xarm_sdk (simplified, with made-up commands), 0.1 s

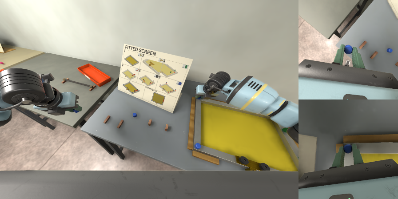R 615 -333 40, 39 -5 -92, -14 -99 0, 23. L 425 333 160, 36 7 -93, 17 -99 0, 22. Base. Head 0 48. Camera 158 2 519, 67 0 -74, 0 -100 0
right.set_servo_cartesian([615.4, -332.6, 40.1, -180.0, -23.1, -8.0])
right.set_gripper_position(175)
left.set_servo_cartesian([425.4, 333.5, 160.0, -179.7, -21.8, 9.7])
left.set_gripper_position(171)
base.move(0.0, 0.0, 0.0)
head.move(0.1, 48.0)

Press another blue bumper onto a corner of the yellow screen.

right.set_servo_cartesian([617.6, -333.6, 25.7, -180.0, -22.2, -7.9])
right.set_gripper_position(4)
left.set_servo_cartesian([429.1, 332.4, 159.3, -179.6, -21.6, 9.7])
left.set_gripper_position(2)
base.move(0.0, -0.1, 0.0)
head.move(0.2, 48.1)
